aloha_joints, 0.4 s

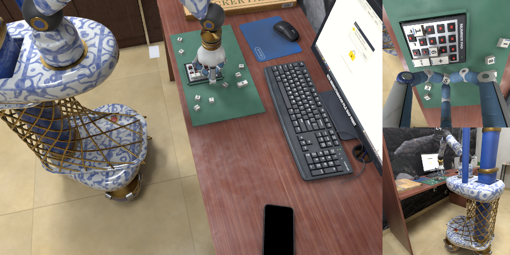R joints 1 44 -13 94 12 44 9, 554 -86 802, 0 0 -100, 89 -46 0, 15, tips 0 -15 132, 14 8 132, -14 7 132. Torso joints 484. Base. Camera 484 -822 1672, -1 52 -85, 100 -5 -4
[0.013, 0.760, -0.219, 1.647, 0.213, 0.761, 0.153, 0.11, 0.000, -0.015, 0.132, 0.014, 0.008, 0.132, -0.014, 0.007, 0.132, 0.484, 0.000, 0.000, 0.000]

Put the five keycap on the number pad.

[-0.243, 0.732, -0.421, 1.770, 0.416, 0.737, 0.815, 0.00, 0.000, -0.011, 0.130, 0.007, 0.004, 0.128, -0.006, 0.005, 0.127, 0.485, 0.000, 0.000, 0.000]
